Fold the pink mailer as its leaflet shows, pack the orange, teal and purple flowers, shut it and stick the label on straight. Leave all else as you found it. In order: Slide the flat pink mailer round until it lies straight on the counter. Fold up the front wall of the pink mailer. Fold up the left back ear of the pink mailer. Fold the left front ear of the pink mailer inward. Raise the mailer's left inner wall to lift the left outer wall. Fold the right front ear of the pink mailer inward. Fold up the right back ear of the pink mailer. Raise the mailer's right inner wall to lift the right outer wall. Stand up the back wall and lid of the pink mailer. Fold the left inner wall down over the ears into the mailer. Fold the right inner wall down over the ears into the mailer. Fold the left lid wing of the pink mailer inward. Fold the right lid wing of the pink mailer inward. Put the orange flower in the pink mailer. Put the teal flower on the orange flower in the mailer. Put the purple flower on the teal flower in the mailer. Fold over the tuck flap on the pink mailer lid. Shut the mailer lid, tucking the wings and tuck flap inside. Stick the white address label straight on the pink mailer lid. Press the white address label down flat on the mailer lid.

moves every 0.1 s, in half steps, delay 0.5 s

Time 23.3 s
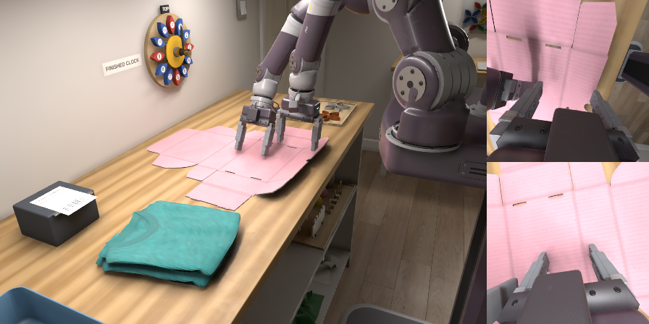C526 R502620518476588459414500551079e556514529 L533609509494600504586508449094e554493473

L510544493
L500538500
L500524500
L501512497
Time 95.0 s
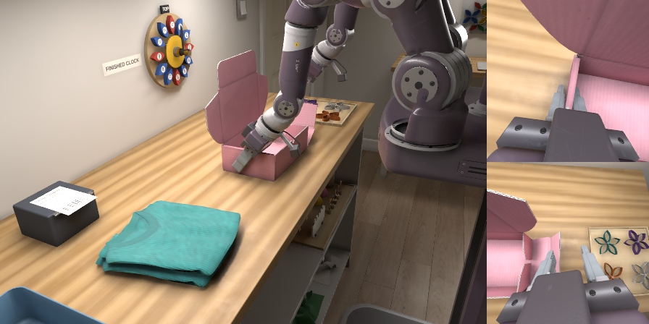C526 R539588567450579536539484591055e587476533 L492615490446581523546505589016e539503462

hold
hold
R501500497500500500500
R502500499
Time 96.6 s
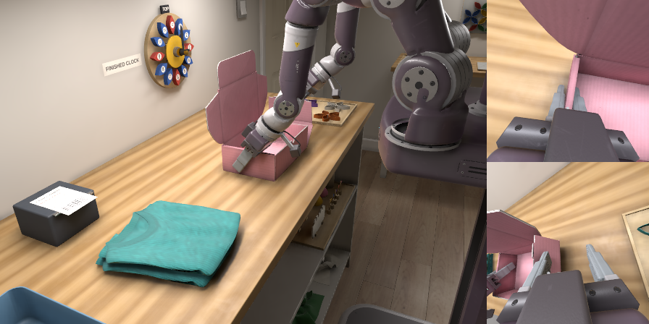C526 R531599561426567498536542583070e583492553 L492615490446581523545505589016e539503462

R477504449515496490496
R485512465522494486500
R491524482525492483492
R496530493525492483500
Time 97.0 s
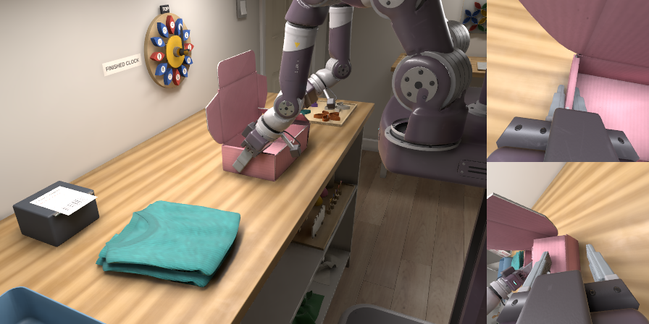C526 R524602549419556481528564571070e576500555 L492615490446581523545505589016e539503462

R501536497527494482490
R502538504529498483490
R503538501531500482490
R505532502533504481493
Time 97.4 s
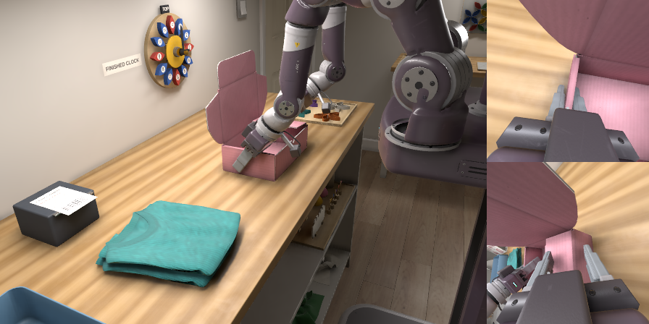C526 R519603538423562484529557577061e569498544 L492615490446581523545505589016e539503462

R504530496526506485500
R503522496515506490500
R502516499510506493497
R502518499512510494500
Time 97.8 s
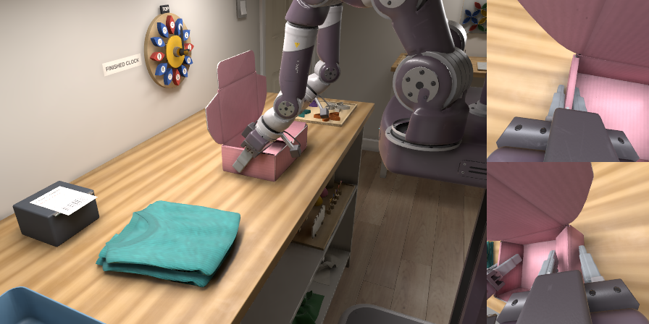C526 R519610538432573495532535588043e565498538 L492615489446581523546505589016e539503461

R502514504515514495493
R505506509518516495500
R506498512520516495489
R507498514521518494500
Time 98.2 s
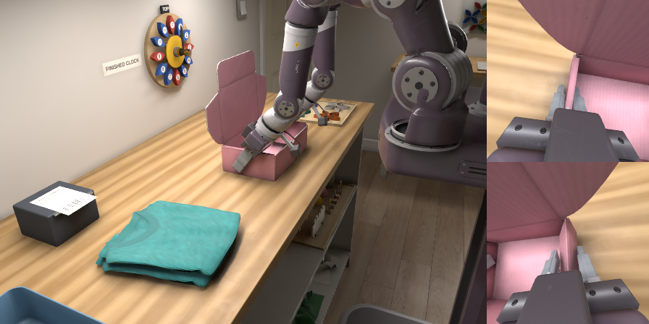C526 R520615539441580511537515592036e561500530 L492615489446581523545505589016e539503462

R506496512518516495500
R505498511514512497500
hold
R501498506
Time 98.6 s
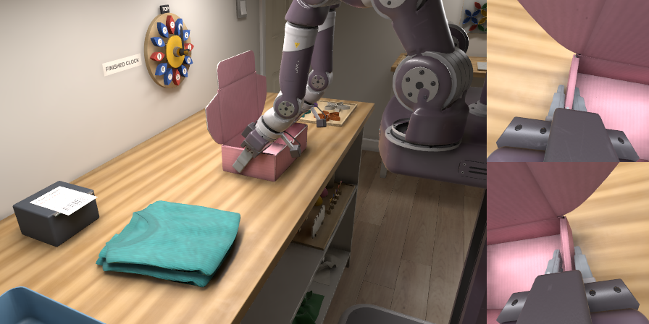C526 R520616540447582522544504590027e559500525 L492615489446581523546505589016e539503461

R501498506505504502500
hold
hold
R501510506
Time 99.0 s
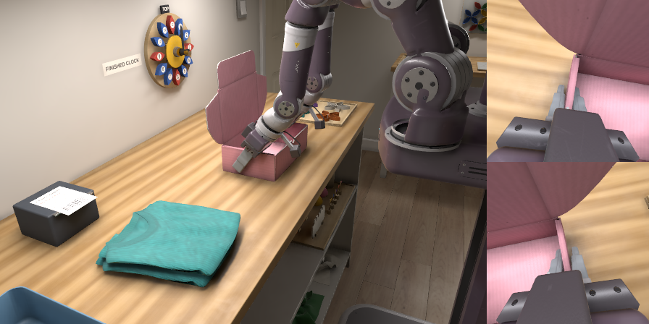C526 R522616542454582535551492585018e558500520 L492615489446581523546505589016e539503462

R502520508505504502504
R503526510
R505530509504504500500
R502522508
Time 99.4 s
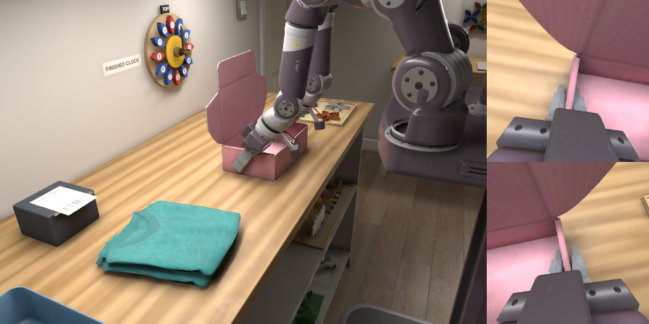C526 R522616542455581537552491585018e557500519 L492615489446581523546505589016e539503462

hold
hold
hold
L499500503500500500500
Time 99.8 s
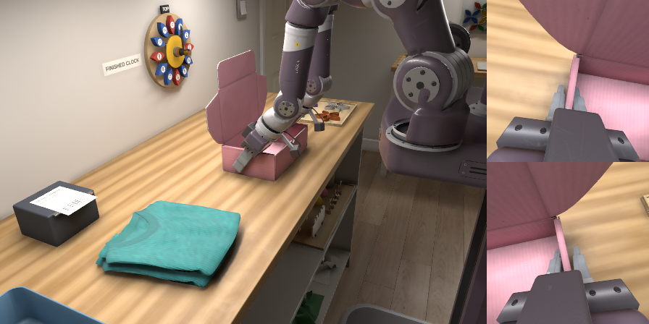C526 R522617543456581538553490584022e556501519 L492615489446581523546505589016e539503462

hold
hold
hold
hold
